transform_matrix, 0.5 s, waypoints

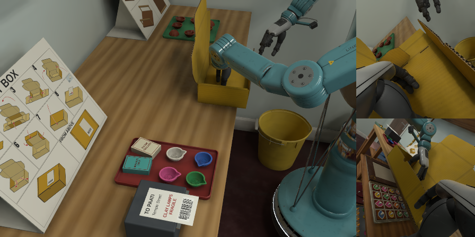R 368 -204 40, 22 22 -95, 67 67 31, 40, tips 15 9 124, 15 85 125, 6 43 74. L 516 22 17, 0 0 -100, -17 99 0, 60, tips 15 -9 124, 21 -84 125, 4 -84 125. Base. Camera 443 1048 700, 17 -75 -64, -98 -22 0
right matrix: -0.707 0.674 0.216 0.368 0.707 0.673 0.216 -0.204 0.000 0.305 -0.952 0.040; gripper: 0.040; thumb: 0.015 0.009 0.124; index: 0.015 0.085 0.125; middle: 0.006 0.043 0.074
left matrix: -0.985 -0.173 0.002 0.516 -0.173 0.985 0.000 0.022 -0.002 0.000 -1.000 0.017; gripper: 0.060; thumb: 0.015 -0.009 0.124; index: 0.021 -0.084 0.125; middle: 0.004 -0.084 0.125
base: 0.000 0.000 0.000

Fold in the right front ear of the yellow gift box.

right matrix: -0.626 0.748 0.221 0.420 0.779 0.599 0.184 -0.193 0.005 0.287 -0.958 0.045; middle: 0.006 0.044 0.074
left matrix: -0.985 -0.175 -0.004 0.515 -0.175 0.984 0.018 0.025 0.000 0.019 -1.000 0.008; gripper: 0.061; thumb: 0.015 -0.010 0.124; index: 0.020 -0.086 0.125; middle: 0.004 -0.088 0.126
